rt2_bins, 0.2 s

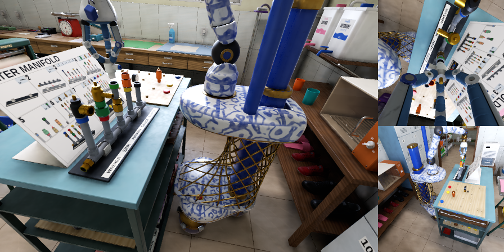R 412 260 1090, 0 0 -100, 99 -13 0, 16, tips 0 -16 146, 13 10 146, -15 7 147. Base. Camera 99 754 1235, 9 -81 -58, -99 -16 6

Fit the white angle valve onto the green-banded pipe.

0 127 129 125 123 121 133 253 128 128 128 128 128 128 128 128 128 128 128 128
